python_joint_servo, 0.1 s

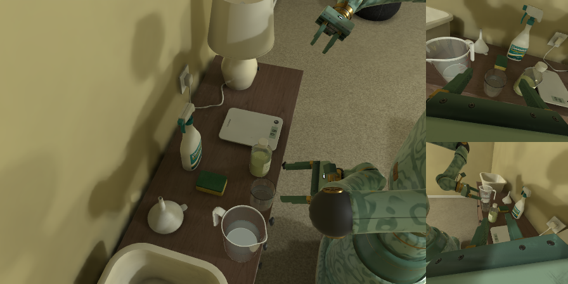R joints 88 88 -91 107 -37 60 -124, 436 -301 343, 32 89 -32, 91 -18 38, 36. L joints 91 19 -135 128 51 -131 1, 440 119 163, 92 6 -40, 6 -100 -1, 101. Torso joints 374. Camera 470 672 998, 21 -59 -78, -95 -31 -2
right.servo_j([1.541, 1.543, -1.584, 1.876, -0.643, 1.041, -2.160])
right.gripper.move(0.036)
left.servo_j([1.585, 0.328, -2.348, 2.236, 0.894, -2.294, 0.024])
left.gripper.move(0.101)
torso.move(0.374)

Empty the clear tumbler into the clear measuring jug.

right.servo_j([1.541, 1.543, -1.583, 1.874, -0.646, 1.044, -2.162])
left.servo_j([1.588, 0.330, -2.350, 2.238, 0.891, -2.288, 0.023])
